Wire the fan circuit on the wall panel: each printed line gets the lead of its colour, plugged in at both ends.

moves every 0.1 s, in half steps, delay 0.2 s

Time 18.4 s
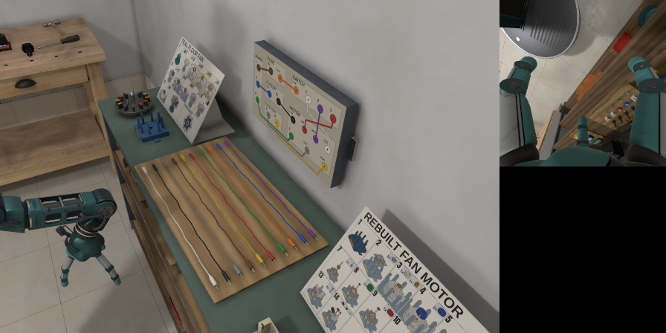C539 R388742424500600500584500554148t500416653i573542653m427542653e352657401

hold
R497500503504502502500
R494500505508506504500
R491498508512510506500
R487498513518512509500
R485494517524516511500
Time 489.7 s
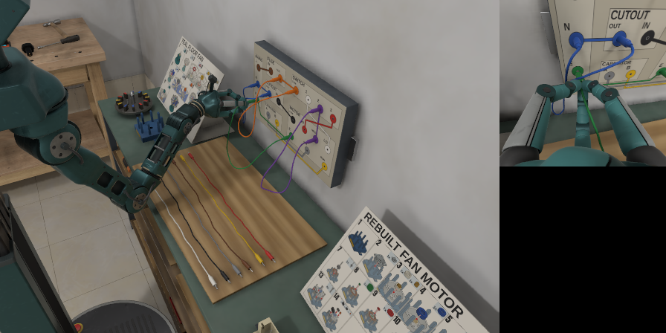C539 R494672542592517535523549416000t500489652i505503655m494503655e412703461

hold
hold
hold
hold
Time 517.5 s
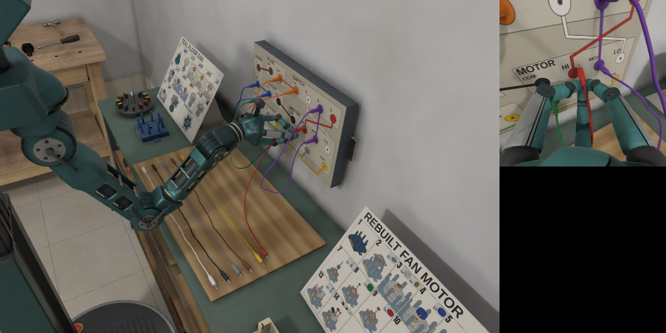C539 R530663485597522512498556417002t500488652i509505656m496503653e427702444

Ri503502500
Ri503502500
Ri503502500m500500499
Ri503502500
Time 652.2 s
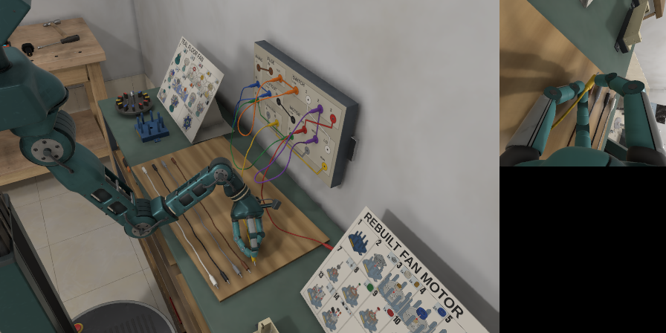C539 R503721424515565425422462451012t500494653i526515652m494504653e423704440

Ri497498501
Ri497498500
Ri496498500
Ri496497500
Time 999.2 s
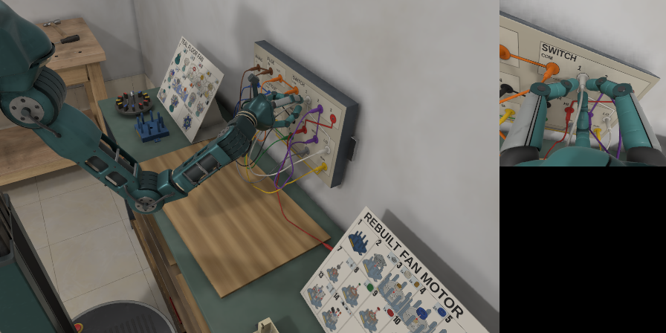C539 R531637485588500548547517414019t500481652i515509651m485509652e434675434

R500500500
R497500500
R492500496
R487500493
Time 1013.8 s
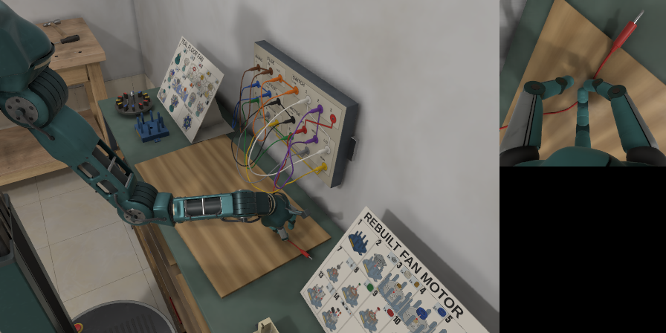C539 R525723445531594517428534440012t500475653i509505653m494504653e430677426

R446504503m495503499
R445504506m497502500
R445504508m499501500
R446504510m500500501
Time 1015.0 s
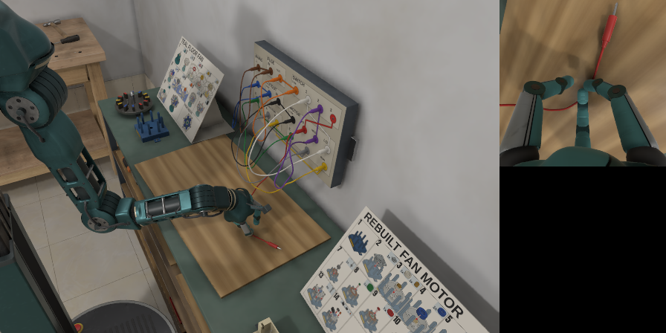C539 R501723449530594517428534440013t500475653i509505652m492505652e405686428

R532458482
R523468487
R509488495
hold
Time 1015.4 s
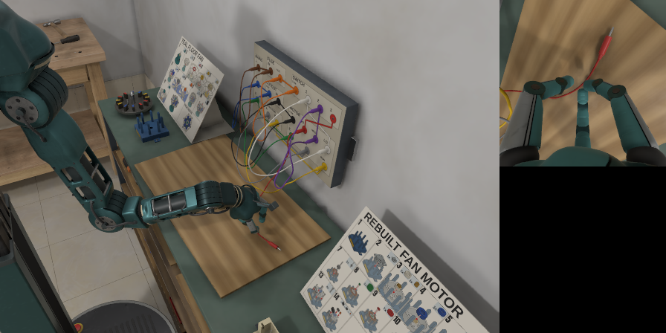C539 R506716446530594517427534440014t500475653i509505652m492505652e411685427

hold
hold
hold
hold
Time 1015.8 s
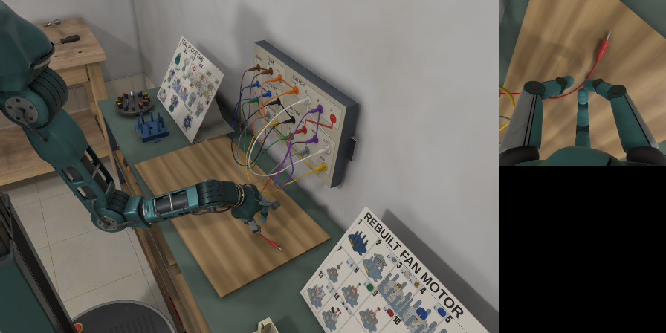C539 R506716446530594517427534440014t500475653i509505652m492505652e412685427

hold
hold
hold
hold
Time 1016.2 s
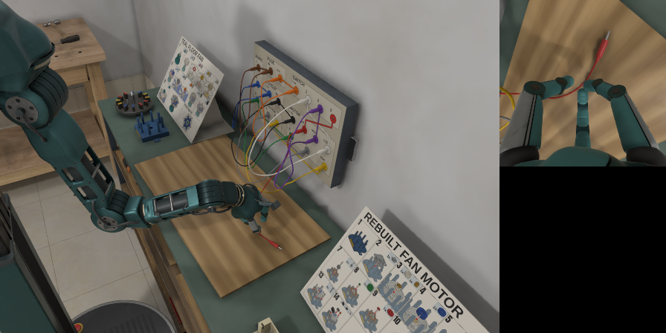C539 R506716446530594517427534440014t500475653i509505652m492505652e412685427

hold
hold
hold
hold
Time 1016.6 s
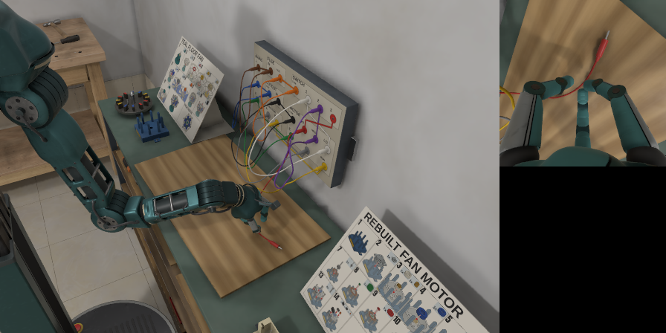C539 R506716446530594517427534440014t500475653i509505652m492505652e412685427

hold
hold
R502498499
R505498496497496503500
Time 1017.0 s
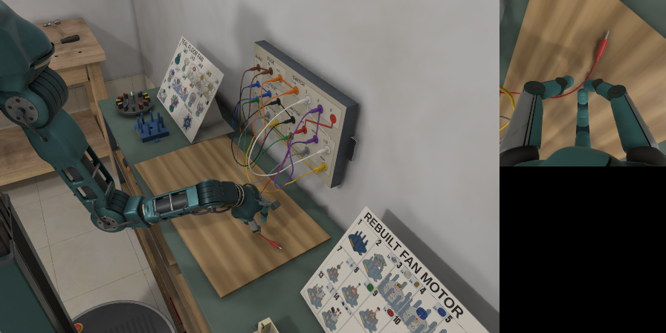C539 R506716446530594517427534440014t500475653i509505652m492505652e412685427

R509498495493490503500
R512498493489486506500
R514496491486482509500
R517498489485476510500
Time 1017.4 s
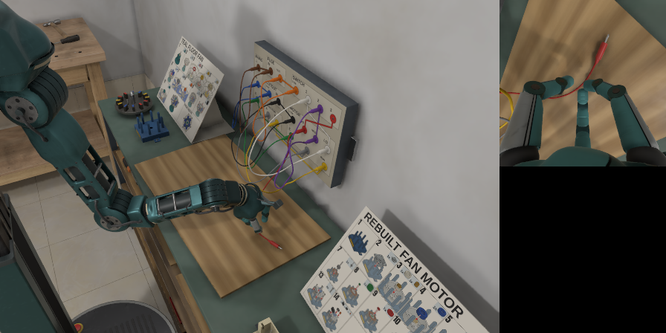C539 R507716445528595515430530436014t500475653i509505652m492505652e414684427

R517498489483472511500
R517500489483470511500
R517500489483470511500
R515502490486468511500
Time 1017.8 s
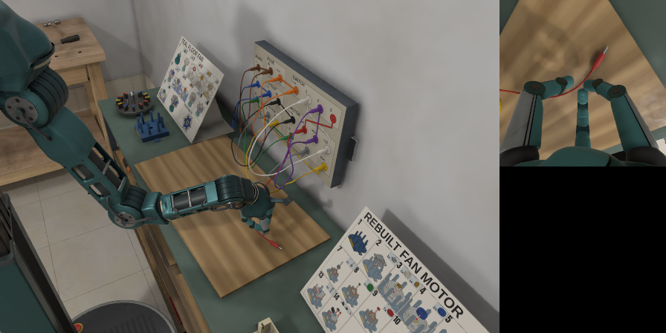C539 R510715442518598508441517421014t500475653i509505652m492505652e424680426

R515502490489468512500
R517504489490468510500
R517506489492468509500
R515506490493470508500
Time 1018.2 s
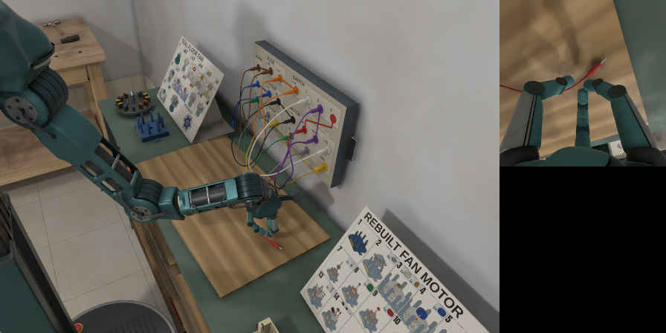C539 R513716440509600502459505409014t500475653i509505652m492505652e435674426

R514506491496476508500
R511506491497482505500
R509506492498488504500
R506504495
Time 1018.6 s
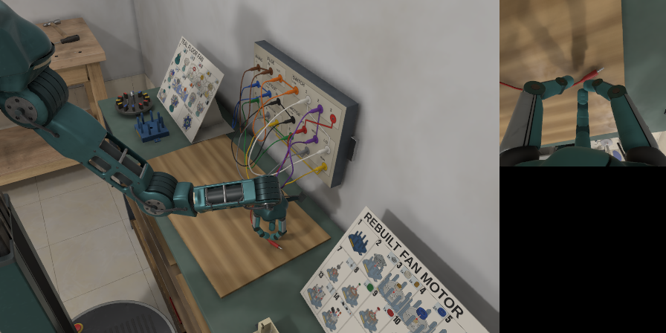C539 R516717438503600499478499402014t500475653i509505652m492505652e444667425

R503502497500498500500
hold
R498500501
hold
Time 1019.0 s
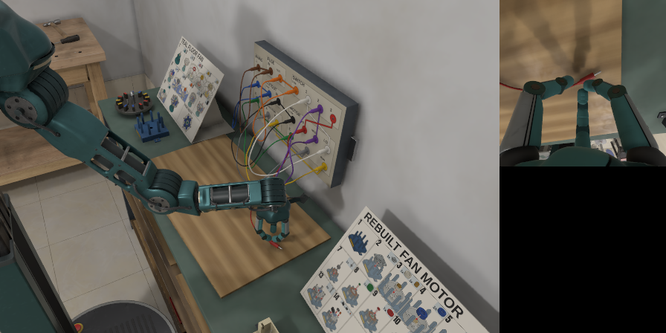C539 R517718437502600498483499402014t500475653i509505652m492505652e447664424

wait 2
Rt500509500i507504500m495503500
hold
Ri507504499
Ri507504499
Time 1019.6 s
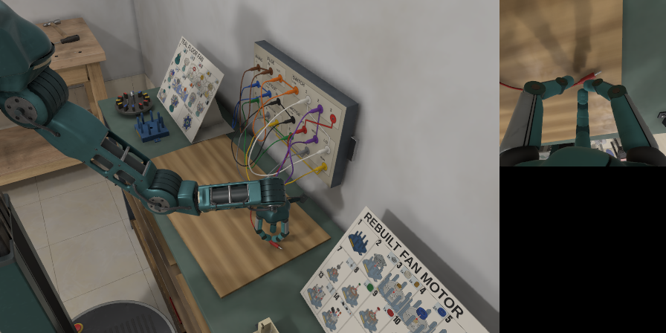C539 R517718437502600498483499402014t500477653i510506652m491505652e447665424

Ri508505500
Ri510506501
Ri511506501
Ri511506501
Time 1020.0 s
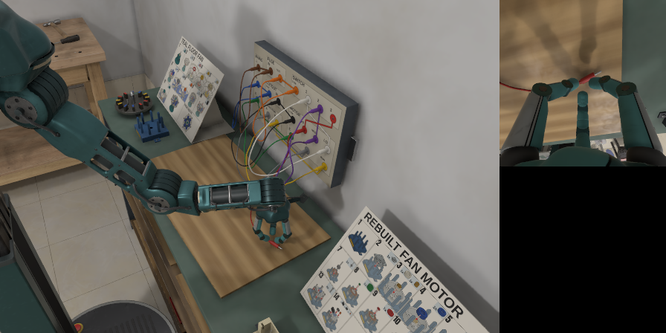C539 R517718437502600498483499402019t500484653i519511651m487508652e447665424

Ri510506500
hold
hold
hold
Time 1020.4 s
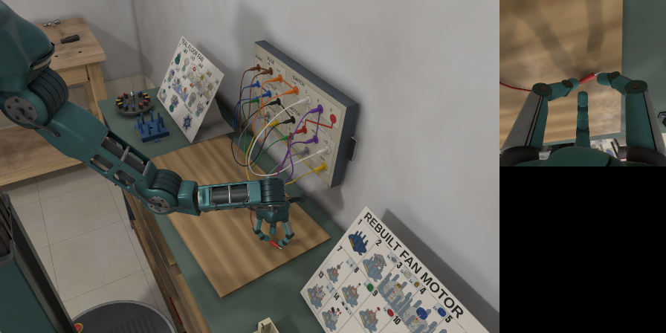C539 R517718437502600498483499402029t500484653i531518653m487508652e447665424

R498508501
R498516501
R498520501
R498518501
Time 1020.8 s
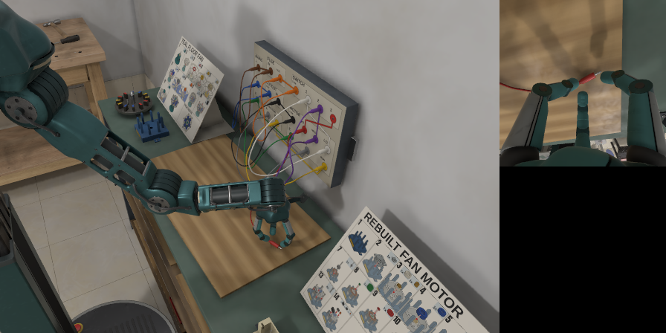C539 R517719437502600498482499402032t500483653i535520652m487508652e447665424

R498518501
R500514500
hold
Ri500500501
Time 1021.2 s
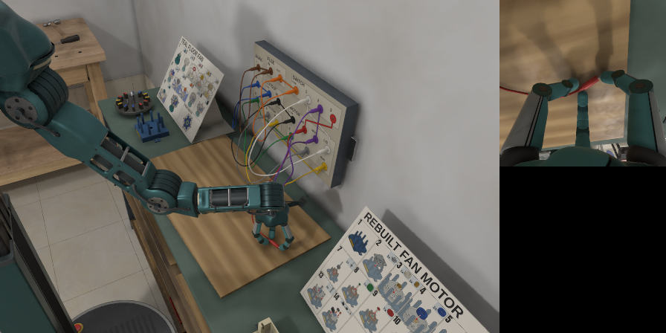C539 R517723437502600498482499402032t500483653i535520652m487508652e447665424

Rt500501500i499500501
hold
Rt500501499
hold
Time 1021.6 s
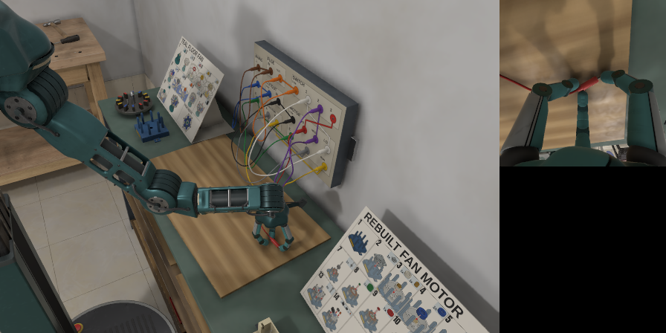C539 R517723437502600498483499402032t500484653i535520653m487508652e447665424

Rt500509500m506496500
Rt500507500i500500499
Rm507496500
R500504500t500504500i500500499m509495499
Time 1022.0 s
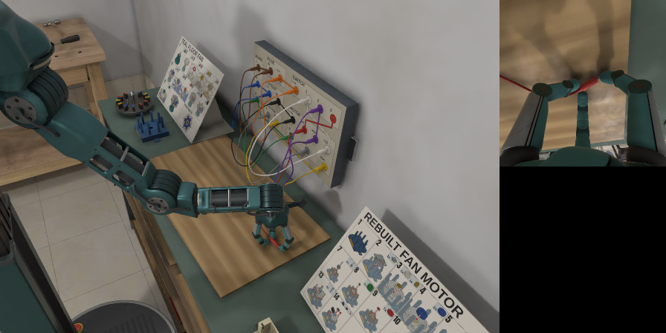C539 R517723437502600498483499402029t500486652i535520653m487507653e447665424

Rt500505499i500500499m510494497
Rt500505499m512493496
Rt500502499i499500500m509495495
Rt500500499m508495494
